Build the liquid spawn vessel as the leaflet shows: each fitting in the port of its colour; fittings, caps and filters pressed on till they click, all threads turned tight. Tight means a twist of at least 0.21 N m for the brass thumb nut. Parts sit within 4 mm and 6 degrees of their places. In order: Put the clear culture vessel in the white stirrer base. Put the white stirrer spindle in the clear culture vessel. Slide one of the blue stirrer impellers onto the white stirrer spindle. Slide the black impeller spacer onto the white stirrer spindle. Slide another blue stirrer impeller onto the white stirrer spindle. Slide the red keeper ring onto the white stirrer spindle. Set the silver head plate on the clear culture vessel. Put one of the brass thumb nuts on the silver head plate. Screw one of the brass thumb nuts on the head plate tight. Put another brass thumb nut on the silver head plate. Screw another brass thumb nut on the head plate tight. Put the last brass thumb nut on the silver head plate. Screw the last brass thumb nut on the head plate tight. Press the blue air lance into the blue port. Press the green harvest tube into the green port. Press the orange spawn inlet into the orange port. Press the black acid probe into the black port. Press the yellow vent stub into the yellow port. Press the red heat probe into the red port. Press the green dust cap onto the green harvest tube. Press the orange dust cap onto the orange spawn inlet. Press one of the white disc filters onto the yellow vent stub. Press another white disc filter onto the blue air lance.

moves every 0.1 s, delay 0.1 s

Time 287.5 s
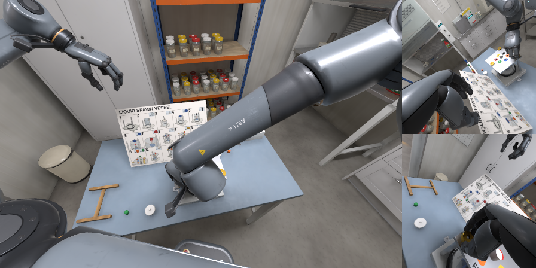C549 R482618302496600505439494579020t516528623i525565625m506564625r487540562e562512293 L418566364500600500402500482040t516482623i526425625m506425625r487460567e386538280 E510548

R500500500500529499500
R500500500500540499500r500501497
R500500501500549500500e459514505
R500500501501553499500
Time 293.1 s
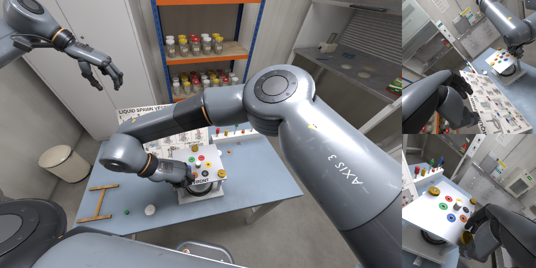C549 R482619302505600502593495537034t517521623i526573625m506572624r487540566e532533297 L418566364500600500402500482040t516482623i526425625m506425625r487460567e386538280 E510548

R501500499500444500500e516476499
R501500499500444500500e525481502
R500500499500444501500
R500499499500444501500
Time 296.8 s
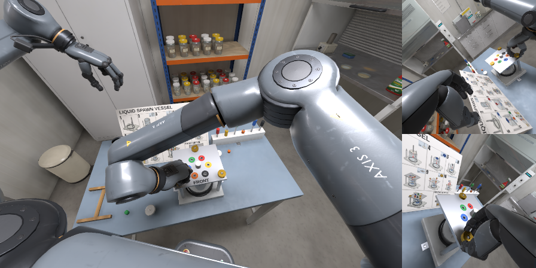C549 R482619302505600503586494550019t517529623i525564624m506565625r487542557e534533297 L418567364500600500402500482040t516482623i526425625m506425625r487460567e386538280 E510548

R502499500500554500500
R503499500500555500500
R503499499500554500500e507520505
R503500499500554499500e512513505
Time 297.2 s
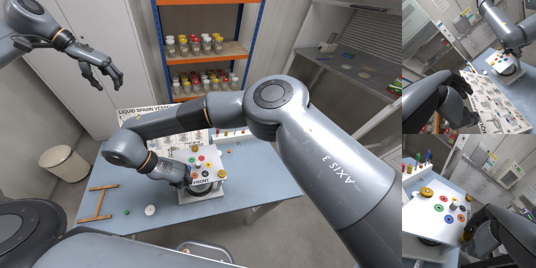C549 R483619302505600498595495470019t517529623i525564624m506565625r487542557e534543298 L418567364500600500402500482040t516482623i526425625m506425625r487460567e386538280 E510548

R502499498500554499500e520508506
R502499498501554500500
R502499498500555500500
R502499497500555500500
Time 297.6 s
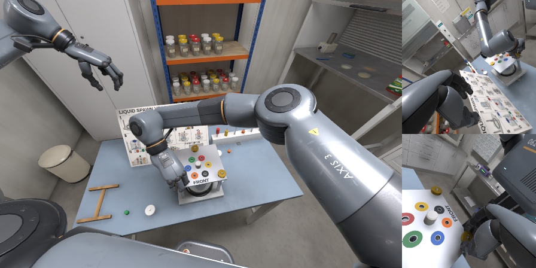C549 R483619302502600495532494406019t517528623i525564624m506565625r487542557e545547301 L418567364500600500402500482040t516482623i526425625m506425625r487460567e386538280 E510548

R502499497500555500500
R501499497500555500500
R501499497500555501500
R500499497500555501500
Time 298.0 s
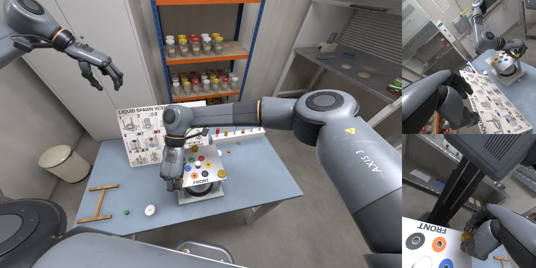C549 R483619302499600495461495408019t517528623i525564624m506565625r487542557e568550302 L418567364500600500402500482040t516482623i526425625m506425625r487460567e386538280 E510548

R500499497500555500500e551486487
R500500497501555500500 Le500499500
R499500498501554500500
R500500498501549501500
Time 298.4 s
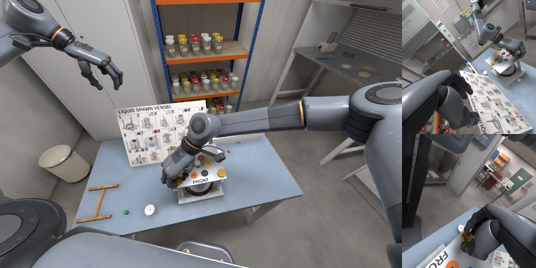C549 R483620302496600498403495476019t516529623i525564624m506565624r487542557e584540297 L418567364500600500402500482040t516482623i526425625m506425625r487460567e385538280 E510548

R500500498501542501500
R500500499500535500500
R500500499501519500500
R500500499501506500500
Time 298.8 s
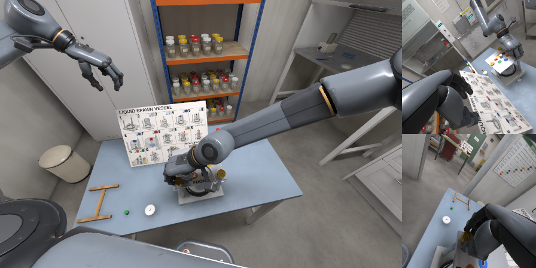C549 R483620302495600501401495515019t516528623i525564624m506565624r487542557e577518293 L418567364500600500402500482040t516482623i526425625m506425625r487460567e386538280 E510548

Rt506531487i499486495r500501500
R501500500
Rt504521493i499490497m500489495
R500500499500498500500t500505499i500497499m500497499r500499500
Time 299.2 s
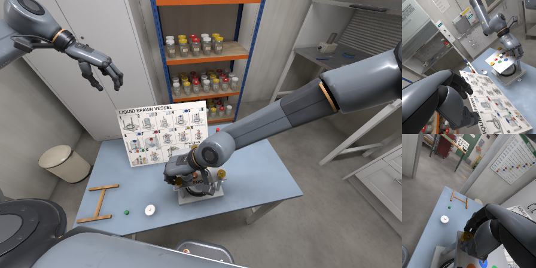C549 R482619302495600501401495516019t518529623i525565624m506565625r486543557e577518293 L418567364500600500402500482040t516482623i526425625m506425625r487460567e386538280 E510548

R500500499500497500500t498499500i500499500m500501500
R501500499500497500500t499499500i500501500m500501500
R501500499500496500500t499499500i500502500m500501500
R500500500500492500500t500498500i500502500m500502500
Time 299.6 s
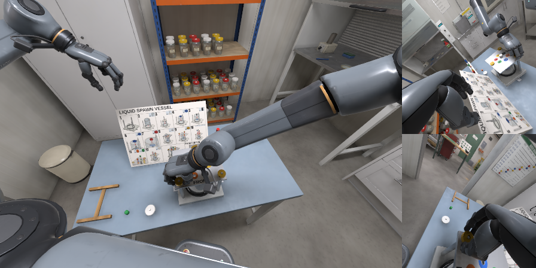C549 R483619301495600501401495511024t516526623i525567624m506568625r487542557e579521293 L418567364500600500402500482040t516482623i526425625m506425625r487460567e386538280 E510548

R500500500500483501500t500494500i501506500m500505500r500499502
R500499500500468501500t500494500r500499505
R501499501500456500500t500496500i500503500r500499505
R500500501500448501500t500499500r500499506
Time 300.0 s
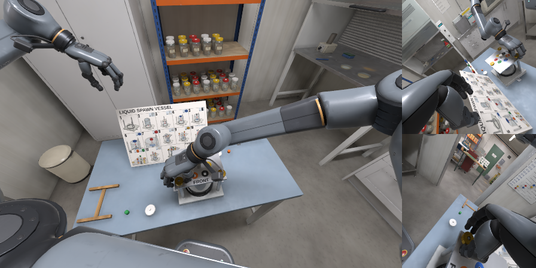C549 R483619302495600499405495468035t516521623i526572624m506572625r487541561e585541297 L418566364500600500402500482040t516482623i526425625m506425625r487460567e385538280 E510548

R499500500500444501500t500501500r500499505
R499500500500443500500r500500504
R499499500500443500500
R499499500500443500500
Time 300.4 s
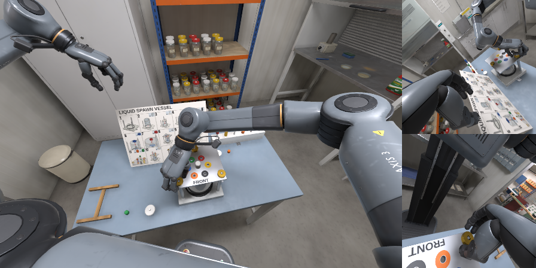C549 R483620302497600495462494408034t516521623i526572624m506573625r487540566e569550302 L418567364500600500402500482040t516482623i526425625m506425625r487460567e386538280 E510548

R499500500501443500500
R500500500501443499500
R500500500501443499500
R499500500501443499500
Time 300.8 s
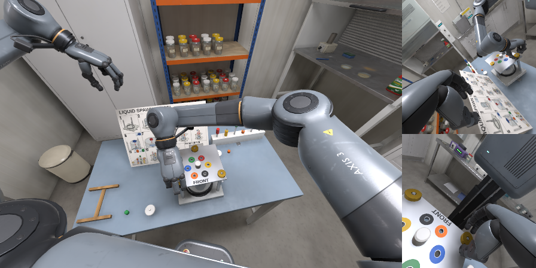C549 R483619302502600494554494416034t516521623i526572624m506573625r487540566e546549302 L418567364500600500402500482040t516482623i526425625m506425625r487460567e386538280 E510548

R499500500502443499500
R500500500502443500500
R500501500501443500500
R500500500501442500500
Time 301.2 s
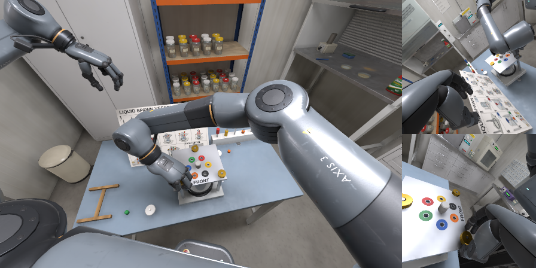C549 R483620302505600498599495487034t516521623i526572624m506573625r487540566e533541298 L418567364500600500402500482040t516482623i526425625m506425625r487460567e386538280 E510548

R500500500501442500500
R500500500501443500500
R500500499500444500500
R500499499500444500500e519478500
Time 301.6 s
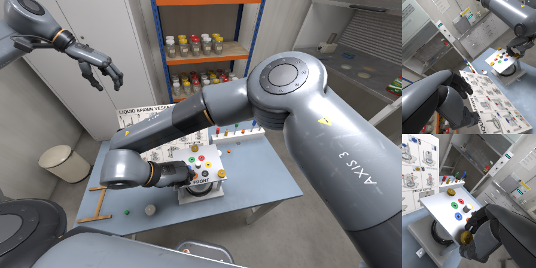C549 R482620302505600503580494559034t516521623i526572624m506573625r487540566e533529296 L418567364500600500402500482040t516482623i526425625m506425625r487460567e386538280 E510548

R501499499500444501500
R501500500500444501500
R501500500500444500500
R501500499500444500500
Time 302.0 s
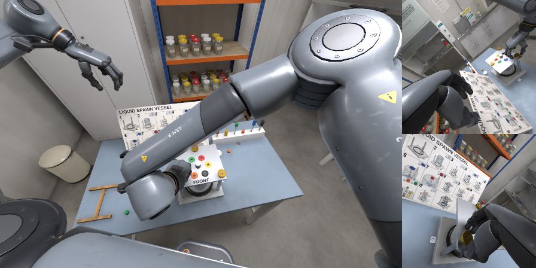C549 R482619302501600506507494600034t516521623i526572624m506573625r487540566e546519296 L418566364500600500402500482040t516482623i526425625m506425625r487460567e386538280 E510548

R501500498499444501500
R502500499499443501500
R502500500499446501500
R502499500500466501500
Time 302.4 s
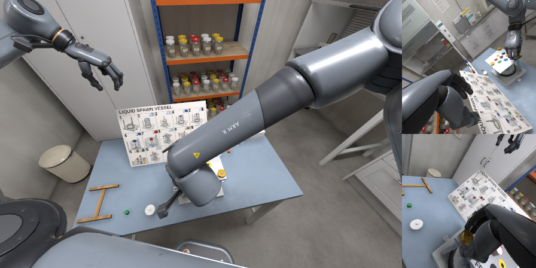C549 R482619301497600504430495571034t516521623i526572624m506573625r487540566e564512293 L418566364500600500402500482040t516482623i526425625m506425625r487460567e385538280 E510548

R500499501500488501500
hold
hold
hold
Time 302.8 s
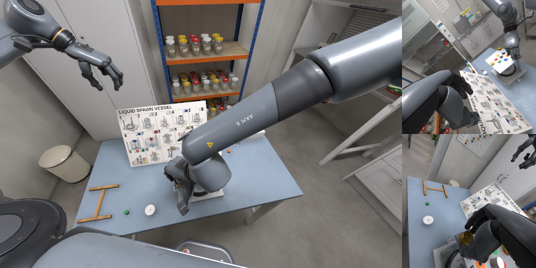C549 R482619301496600504422494563034t516521623i526572624m506573625r487540566e567511292 L418566364500600500402500482040t516482623i526425625m506425625r487460567e386538280 E510548

hold
Rt500504500i500496500m500494499
hold
Rt500504500i500496500m500494499
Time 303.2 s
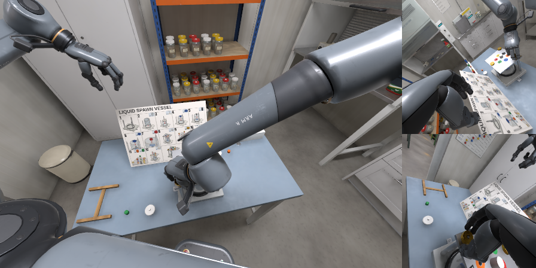C549 R482619302495600504423494563028t516524623i526569624m506568624r487540566e566511292 L418566364500600500402500482040t516482623i526425625m506425625r487460567e386538280 E510548

Rt500503500i500496500m500496500
Rt500503500i500496500m500501500
Rt500498500i500496500
Rt501504499i500499499m500497499
Rt502516496i499493498m500491498r500500498
R500500500500501500500t502519495i499492498m500490497r500500497
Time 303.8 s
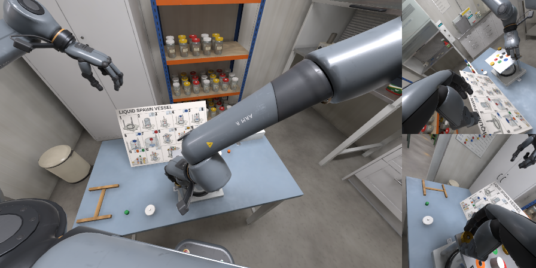C549 R482619302495600504423494563022t517527623i525565624m506566624r487541566e566511292 L418566364500600500402500482040t516482623i526425625m506425625r487460567e386538280 E510548

R501500500500502500500t502520494i499490497m500490496
R501500500500505500500t502521493i499490497m500490496r500500497
R500500500500509500500r500500497
R500500500500518500500t502522493i499489497m500489496e491505504
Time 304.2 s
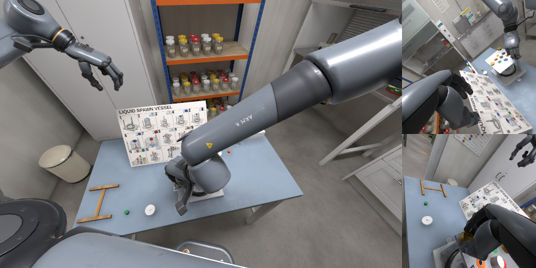C549 R482619302496600504428494569020t517528623i525564624m506565624r487541562e566512293 L418566364500600500402500482040t516482623i526425625m506425625r487460567e386538280 E510548

R500500501500529499500r500500497
R500500501500541499500m500488495
R500500501500551499500t503524492i499488496r500501497
R500500501501554499500t503527490i499487495m500486494
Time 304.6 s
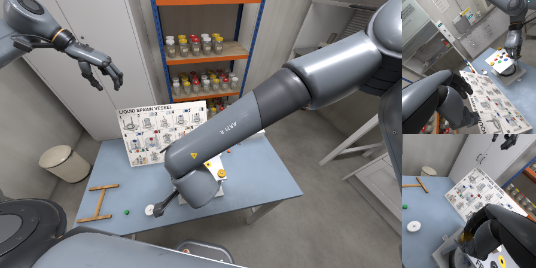C549 R482619302498600505468495595020t517528623i525564624m506565624r487541559e555518296 L418566364500600500402500482040t516482623i526425625m506425625r487460567e386538280 E510548

R501500501501555499500t503530488i499486495m500485494r500501498
R501500501501555499500r500501499
R501500501500555499500r500501499
R502500501500554499500m500485493
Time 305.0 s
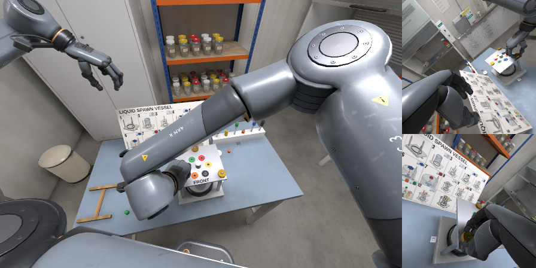C549 R482619302503600505550495587019t516529623i525564624m506565624r487542557e539528298 L418566364500600500402500482040t516482623i526425625m506425625r487460567e386538280 E510548

R503500500500554499500e478518498
R503500500501554499500e482513497
R503500499501555499500
R503500499500554500500
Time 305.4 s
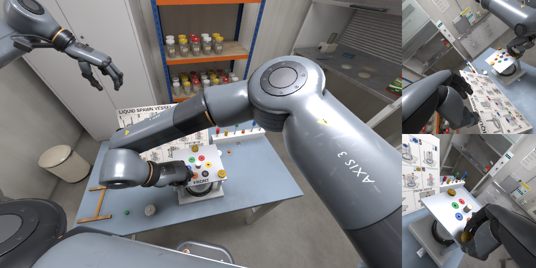C549 R482619302506600502597494521019t516529623i525564624m506565624r486543556e532537297 L418567364500600500402500482040t516482623i526425625m506425625r487460567e386538280 E510548

R503500499500554500500
R503500498500554500500e514515506
R502500497500555500500e521510507
R502499497500555500500
